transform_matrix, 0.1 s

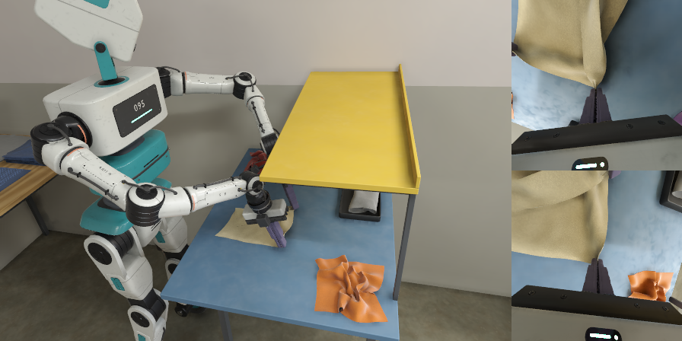R 570 7 26, 26 17 -95, 96 10 27, 2. L 553 209 26, 27 3 -96, -66 74 -16, 3. Base. Camera 887 -815 841, -36 77 -52, 92 37 -9
right matrix: -0.143 0.956 0.256 0.570 0.981 0.103 0.165 0.007 0.132 0.275 -0.952 0.026; gripper: 0.002
left matrix: -0.702 -0.658 0.273 0.553 -0.676 0.736 0.034 0.209 -0.224 -0.161 -0.961 0.026; gripper: 0.003
base: 0.000 0.000 0.000

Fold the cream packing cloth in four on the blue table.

right matrix: -0.143 0.956 0.257 0.570 0.981 0.103 0.165 0.007 0.131 0.276 -0.952 0.026; gripper: 0.000
left matrix: -0.701 -0.659 0.273 0.553 -0.678 0.735 0.034 0.209 -0.223 -0.161 -0.961 0.026; gripper: 0.036
